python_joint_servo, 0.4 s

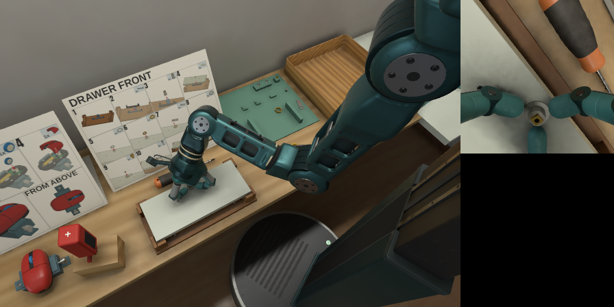R joints -11 2 103 39 -92 108, 391 131 56, 3 1 -100, -3 -100 -1, 27, tips 0 -23 136, 18 10 136, -19 11 136. Torso joints 720. Base. Camera 103 384 831, 28 -45 -85, -82 -57 3
arm.servo_j([-0.187, 0.027, 1.796, 0.684, -1.598, 1.877])
arm.gripper.move(0.027)
arm.move_thumb(0.000, -0.023, 0.136)
arm.move_index(0.018, 0.010, 0.136)
arm.move_middle(-0.019, 0.011, 0.136)
torso.move(0.720)
base.move(0.000, 0.000, 0.000)

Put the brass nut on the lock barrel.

arm.servo_j([-0.184, 0.028, 1.815, 0.685, -1.616, 1.887])
arm.gripper.move(0.034)
arm.move_thumb(0.000, -0.025, 0.136)
arm.move_index(0.022, 0.013, 0.136)
arm.move_middle(-0.022, 0.013, 0.137)
